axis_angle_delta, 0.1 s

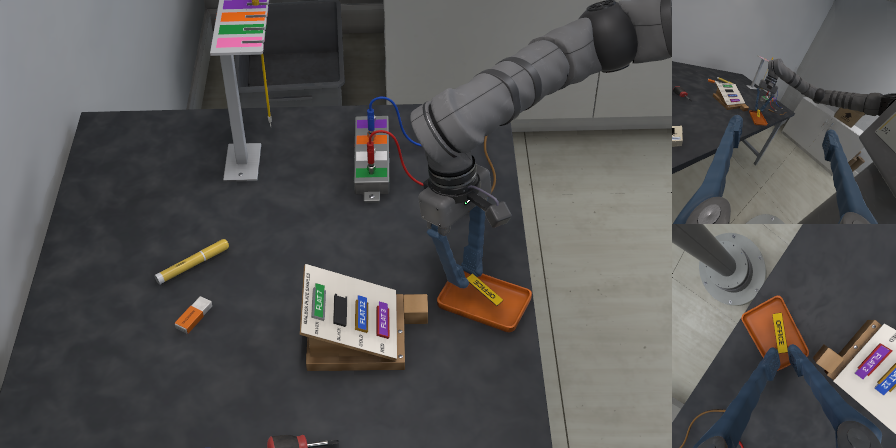R 584 -185 53, -9 13 -99, 80 60 0, 14. L 359 234 267, 32 -94 -11, -89 -34 32, 124. Camera 844 865 1242, -5 -70 -71, -99 13 -5

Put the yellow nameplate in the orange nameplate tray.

right position: -0.8 0.4 -1.0; rotation: -0.08 0.96 0.25 0.5; gripper: 1.0
